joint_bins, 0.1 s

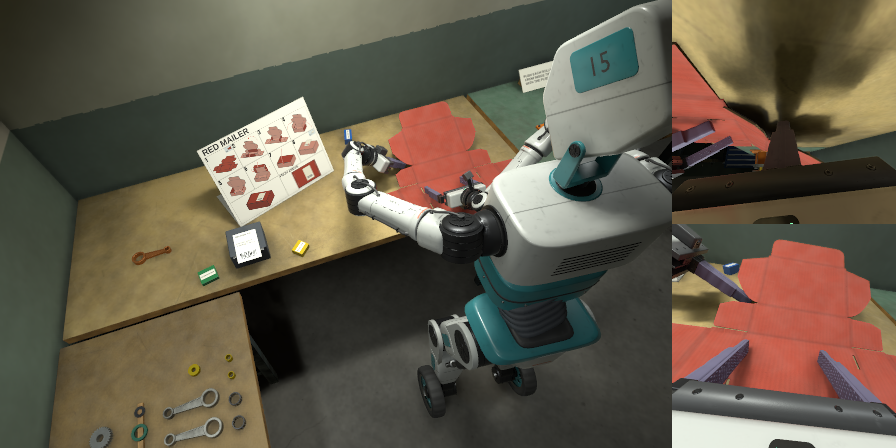R joints 86 -6 -131 101 -159 83 -49, 494 47 819, 85 8 -53, 10 -100 0, 128. L joints 69 35 -87 46 -40 59 -82, 628 170 826, 20 -76 -62, 94 33 -11, 0. Torso joints 355. Base. Camera -380 553 1895, 60 -6 -80, -20 -98 -7

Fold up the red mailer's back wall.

128 127 126 127 127 129 127 255 128 126 122 129 139 124 121 0 129 128 128 128
